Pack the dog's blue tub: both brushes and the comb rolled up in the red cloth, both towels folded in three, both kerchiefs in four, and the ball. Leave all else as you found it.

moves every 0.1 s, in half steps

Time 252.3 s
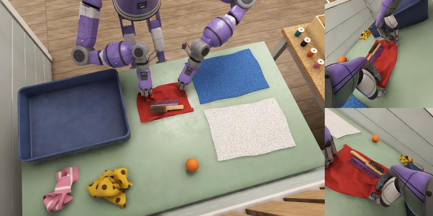C569 R487752375500600500510500400016t515531624i521563626m504562626r488563622e411721407 L532756386500600500553500585021t515471625i521435625m504435625r487435622e599685454

R499512498
R499510498
R500506500
hold
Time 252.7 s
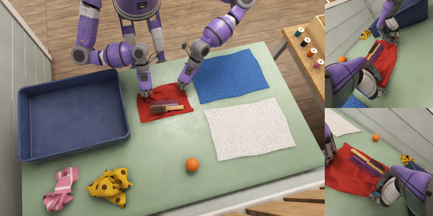C569 R487753375500600500509500400016t515531624i521563626m504562626r488563622e410721408 L532756386500600500553500585021t515471625i521435625m504435625r487435622e599685454

hold
hold
hold
Li500500501
Rt500505500i500493499m500494499r500494500
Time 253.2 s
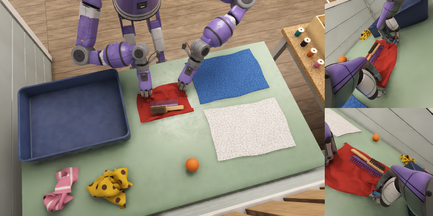C569 R487753375500600500509500400016t515531624i521563626m504562626r488563622e410721408 L532756386500600500553500585021t515471625i521435625m504435625r487435622e599685454

hold
Ri500494500m500495500r500494500
Rt500499500i500495500m500495500r500494500
Ri500493500m500494500r500494500
